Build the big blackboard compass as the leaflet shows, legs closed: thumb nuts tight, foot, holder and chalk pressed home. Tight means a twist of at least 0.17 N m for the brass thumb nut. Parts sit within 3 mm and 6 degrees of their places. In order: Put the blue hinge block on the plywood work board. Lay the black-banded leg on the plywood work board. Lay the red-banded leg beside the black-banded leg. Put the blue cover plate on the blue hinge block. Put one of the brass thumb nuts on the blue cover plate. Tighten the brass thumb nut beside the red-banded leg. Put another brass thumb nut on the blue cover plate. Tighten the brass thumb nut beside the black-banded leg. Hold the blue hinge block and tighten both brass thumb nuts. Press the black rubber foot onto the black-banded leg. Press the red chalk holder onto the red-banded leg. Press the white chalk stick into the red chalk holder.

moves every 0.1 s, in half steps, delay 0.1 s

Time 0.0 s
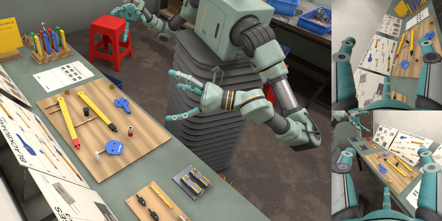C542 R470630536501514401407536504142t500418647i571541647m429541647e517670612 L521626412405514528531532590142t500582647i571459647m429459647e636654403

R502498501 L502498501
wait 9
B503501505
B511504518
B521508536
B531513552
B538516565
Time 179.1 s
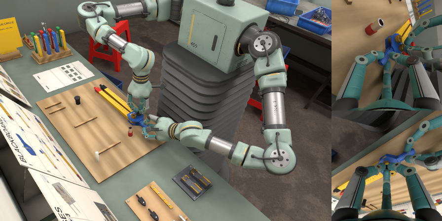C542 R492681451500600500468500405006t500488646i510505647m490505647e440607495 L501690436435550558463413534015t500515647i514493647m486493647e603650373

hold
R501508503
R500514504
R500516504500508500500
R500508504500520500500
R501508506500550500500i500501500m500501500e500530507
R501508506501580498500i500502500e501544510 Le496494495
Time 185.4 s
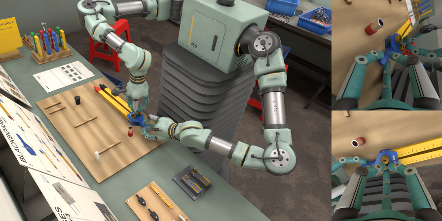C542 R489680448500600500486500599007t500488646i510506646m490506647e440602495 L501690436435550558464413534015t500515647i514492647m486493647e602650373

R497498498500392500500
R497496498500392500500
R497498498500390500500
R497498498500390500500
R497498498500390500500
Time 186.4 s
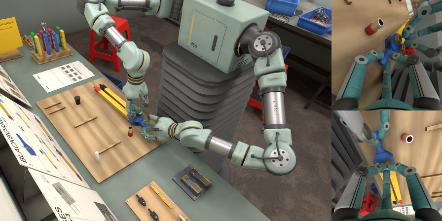C542 R487679446500600500400500493007t500488646i510506646m490506647e443589490 L501690436435550558464413534015t500515647i514492647m486493647e602650373

R497498498500390500500
R497498498500392500500
R498498499500396500500
R498500499500416500500
R500504500500444500500
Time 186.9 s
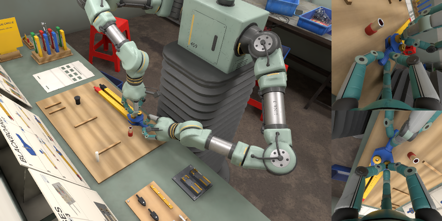C542 R487680445500600500435500424007t500488646i510506646m490506647e445583488 L501690436435550558464413534015t500515647i514492647m486493647e602650373

R499506502500472500500
hold
hold
hold
hold
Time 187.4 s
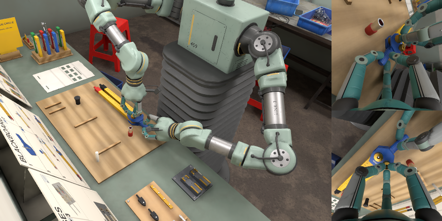C542 R486681445500600500456500410007t500488646i510506646m490506647e446582487 L501690436435550558464413534015t500515647i514492647m486493647e602650373

hold
R502508504
R502516504500502500500
R502516504500508500500
R502510504500520500500
R501510506501552498500i500501501
R501508506501584498500
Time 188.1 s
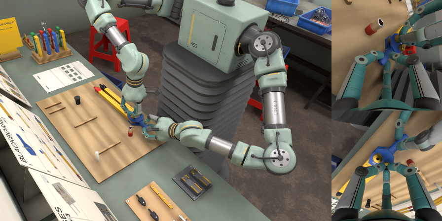C542 R486682445499600499450499413006t500488646i510504646m490505646e446583487 L501690436435550558464413534015t500515647i514492647m487493647e602650373

R500508504501614498500
R500510504501632498500m500500501e489540510
R500510504500640500500i501503502m500500502e488542511
R502510504500644500500
R502510504500644500500
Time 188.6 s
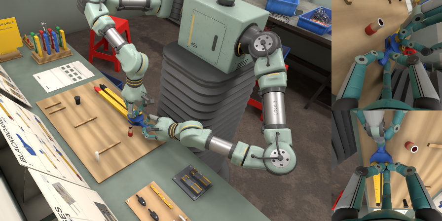C542 R486682445499600500401499488006t500488646i510504646m491506646e443590490 L501690436435550558464413534015t500515647i514492647m487493647e602650373

R501510503499644497500i501504502
R501510503499644497500
R501510503498644499500m498500501
R501512503500644500500
R501512503500644500500i501504501
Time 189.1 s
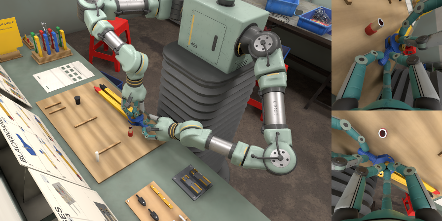C542 R486681445500600500431500572006t500488646i510505647m491506647e441597493 L501690436435550558464413534015t500515647i514492647m487493647e602650373

R500510504500646500500
R500510504500646500500
R500510504500644500500i501505502
R500510504500644500500m497500502
R500510504498644499500 Li460503473
